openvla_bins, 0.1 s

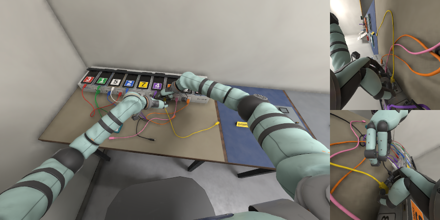R -1 -57 711, -7 51 86, -99 -16 2, 5, tips 15 27 90, 15 52 91, 6 38 52. L -28 -37 651, 6 -18 98, -99 -11 5, 18, tips 14 -18 91, 14 -60 92, 5 -36 62. Base. Head -9 46. Camera 1330, 2 -58 -82

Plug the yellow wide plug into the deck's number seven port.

128 128 129 128 128 128 0 128 127 129 128 128 128 128 128 128 129 127 130 128 128 128 56 128 128 128 128 128 128 128 128 128 128 128 128 128 128
